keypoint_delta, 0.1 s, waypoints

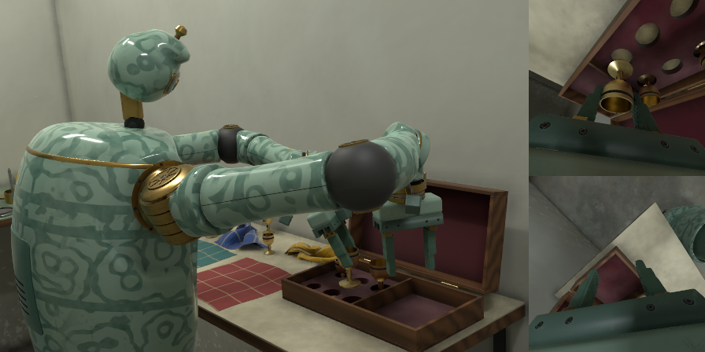R 223 413 1076, 2 100 -1, -99 2 -15, 60. L 141 464 1284, 40 90 -16, 38 -1 93, 45. Base. Camera 586, -2 21 98, 100 8 0

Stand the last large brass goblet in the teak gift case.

R500500500 L500526500498499497502499505 B500500500
